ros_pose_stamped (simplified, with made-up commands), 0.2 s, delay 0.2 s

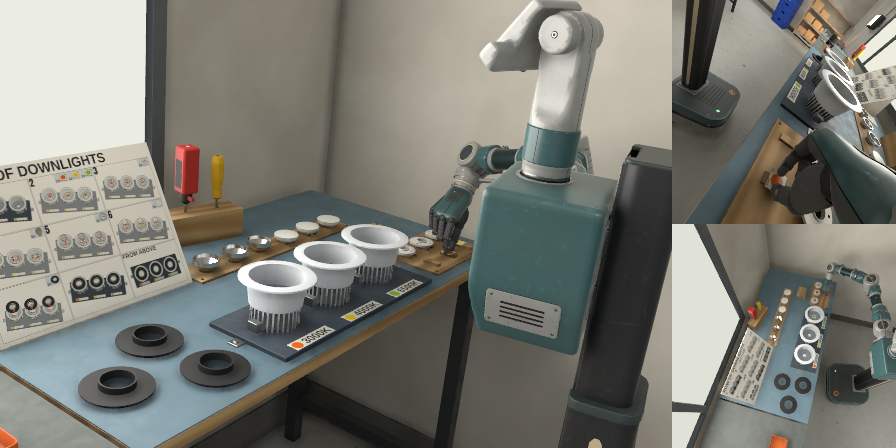R 330 -604 23, 0 0 -100, 20 98 0, 3, tips 15 34 125, 16 60 126, 6 45 69, -10 40 61, -21 40 55. Base. Camera -116 1107 664, 38 -87 -33, -90 -43 9
pose: {position: {x: 0.3300, y: -0.6043, z: 0.0231}, orientation: {x: 0.100, y: 0.995, z: 0.002, w: 0.001}}
gripper: {position: 0.0028}
thumb: {thumb_x: 0.0148, thumb_y: 0.0343, thumb_z: 0.1247}
index: {index_x: 0.0155, index_y: 0.0597, index_z: 0.1258}
middle: {middle_x: 0.0059, middle_y: 0.0445, middle_z: 0.0690}
ring: {ring_x: -0.0098, ring_y: 0.0402, ring_z: 0.0606}
little: {little_x: -0.0209, little_y: 0.0401, little_z: 0.0548}
base: {forward: 0.0000, left: 0.0000, turn_left: 0.000}

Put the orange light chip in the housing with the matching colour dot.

pose: {position: {x: 0.3305, y: -0.6011, z: 0.0853}, orientation: {x: 0.100, y: 0.995, z: 0.002, w: 0.001}}
gripper: {position: 0.0000}
thumb: {thumb_x: 0.0156, thumb_y: 0.0403, thumb_z: 0.1230}
index: {index_x: 0.0165, index_y: 0.0529, index_z: 0.1238}
middle: {middle_x: 0.0059, middle_y: 0.0444, middle_z: 0.0675}
ring: {ring_x: -0.0104, ring_y: 0.0407, ring_z: 0.0596}
little: {little_x: -0.0208, little_y: 0.0409, little_z: 0.0532}
